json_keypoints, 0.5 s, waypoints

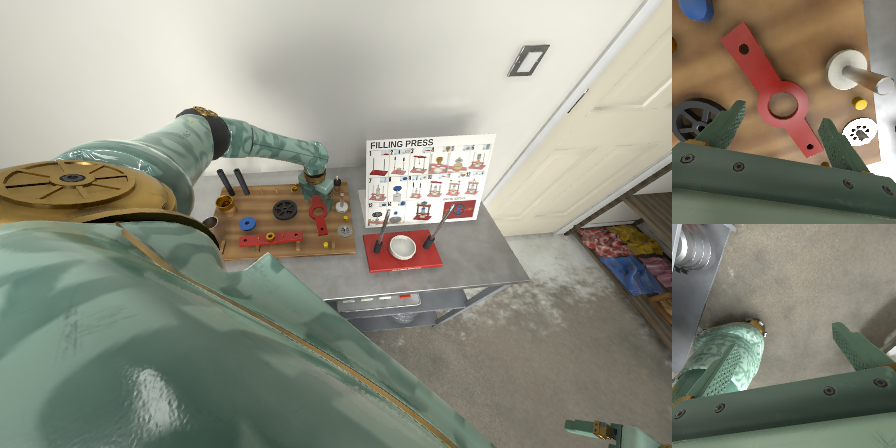R 351 -449 843, 0 0 -100, 0 -100 0, 110. L 453 436 866, 0 0 -100, 13 -99 0, 88. Base. Head 40 55. Camera 88 46 1482, 44 37 -82, 64 -77 0
{"right": {"points": [351.1, -448.8, 963.5, 351.0, -383.7, 843.5, 351.0, -513.7, 843.4]}, "left": {"points": [452.8, 435.7, 986.0, 459.8, 381.9, 866.0, 445.8, 489.4, 866.0]}, "base": [0.0, 0.0, 0.000], "head": [0.695, 0.954]}

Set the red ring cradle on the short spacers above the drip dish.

{"right": {"points": [351.0, -448.8, 963.5, 351.0, -383.7, 843.6, 350.9, -513.7, 843.5]}, "left": {"points": [450.7, 436.2, 945.3, 457.9, 383.0, 825.1, 444.9, 490.7, 825.5]}}
